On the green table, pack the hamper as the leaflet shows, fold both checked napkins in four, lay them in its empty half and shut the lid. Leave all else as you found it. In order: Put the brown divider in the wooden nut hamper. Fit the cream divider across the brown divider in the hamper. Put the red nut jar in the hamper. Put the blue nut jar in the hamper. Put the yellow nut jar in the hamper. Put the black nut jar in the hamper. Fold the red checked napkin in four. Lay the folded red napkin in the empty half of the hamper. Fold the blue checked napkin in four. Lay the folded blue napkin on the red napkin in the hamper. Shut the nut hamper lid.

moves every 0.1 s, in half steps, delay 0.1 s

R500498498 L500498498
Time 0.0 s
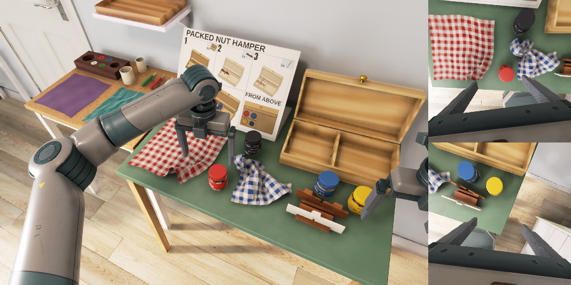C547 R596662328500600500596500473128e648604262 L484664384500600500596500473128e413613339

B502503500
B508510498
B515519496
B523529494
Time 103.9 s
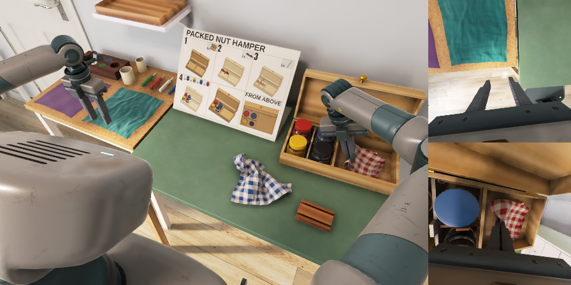C547 R602691398537591484583459462003e598609329 L389666431500600500591500459052e328601373

hold
hold
hold
R499496498501500504500
R497490499504500507500
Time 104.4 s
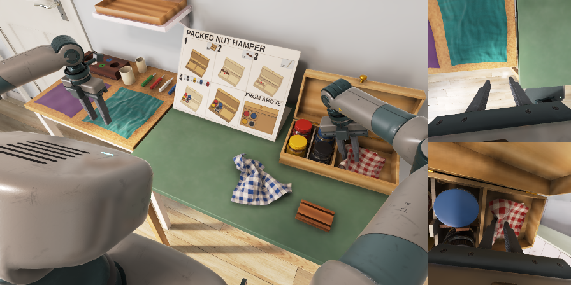C547 R603691398537591484583459462025e598609329 L389666431500600500591500459052e328601373

R494478500507500515500
R487466504512498523500
R485450505514498531500
R489432504516500537500
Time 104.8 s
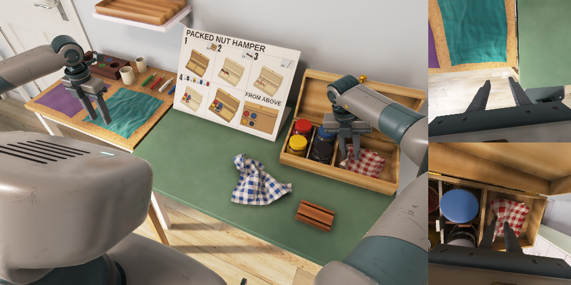C547 R601688399530595487586468461025e600608326 L390666431500600500591500459052e328601373

R492416501517500539500
R497412499517500539500
R499420498515500533500
R499436498512500525500
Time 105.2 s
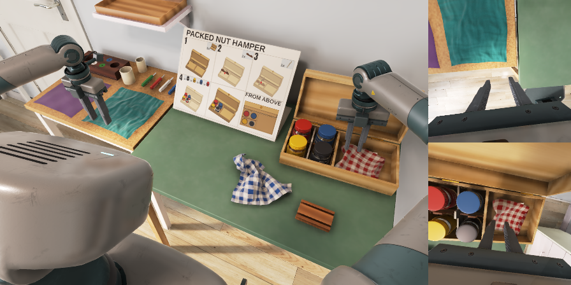C547 R600676399510599496591490460025e606605318 L390666431500600500591500459052e328601373

R499456498507500517500
R499476498
hold
hold
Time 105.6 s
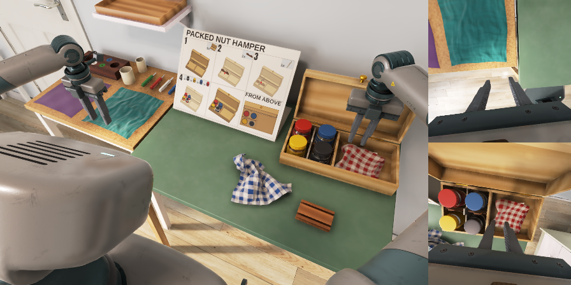C547 R600669399500600500591500459025e609603314 L390666431500600500591500459052e328601373

hold
R485498492500498500505 L515498489501506497482
R465500484500494500500 L535500478501514497500
R436502470501490502500 L565500462501524496500
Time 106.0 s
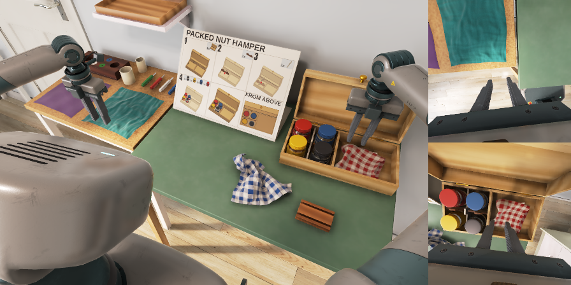C547 R599669399500600500591500460030e609603314 L391666431500600500591500458034e328601373

R411504459501486502500e507498489 L590502448503532495500
R392506451501482502500 L612502436503540495500
R378504447501480502500 L622504429504544494500
R371504445501478502500 L628504427502546493500e550494545
